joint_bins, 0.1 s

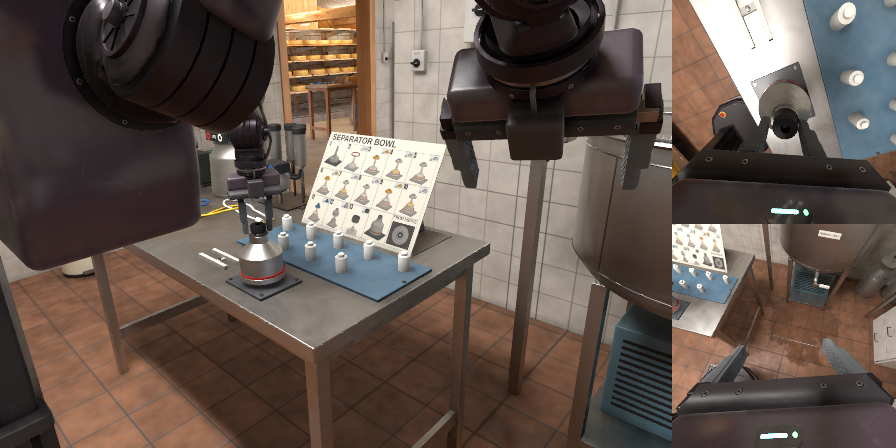R joints 153 2 79 143 84 28 -73, 272 -420 1153, 66 15 -73, 30 -95 8, 110. L joints 94 54 -109 106 -74 -2 24, 447 252 901, 0 0 -100, 89 -46 0, 42. Torso joints 757. Base. Camera -118 -564 1250, 66 67 -34, 70 -71 -4

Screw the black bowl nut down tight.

128 128 128 128 128 128 128 255 124 128 133 126 126 127 168 97 129 128 128 128
